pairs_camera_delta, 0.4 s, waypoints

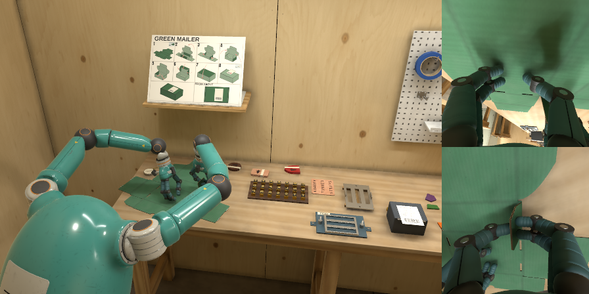R -83 165 1807, -2 78 63, 87 32 -37, 4, tips 0 -14 130, 12 8 131, -12 8 130. L -202 213 1773, 29 93 24, 49 -36 79, 30, tips 0 21 143, 12 -27 144, -12 -25 146. Base. Camera 1863, -2 -88 -47

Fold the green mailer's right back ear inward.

R: position x=+5 y=+3 z=+0 rotation rx=-1.0 ry=+1.9 rz=-2.4 grip=-4 thumb thumb_x=+0 thumb_y=+7 thumb_z=-4 index index_x=+0 index_y=-6 index_z=-3 middle middle_x=+0 middle_y=-6 middle_z=-3 | L: position x=+0 y=+15 z=+9 rotation rx=-0.7 ry=+0.4 rz=+0.4 grip=+5 thumb thumb_x=+0 thumb_y=+5 thumb_z=+2 index index_x=+0 index_y=+1 index_z=+2 middle middle_x=+0 middle_y=+1 middle_z=+0 | base forward=+0 left=+0 turn_left=+0.0
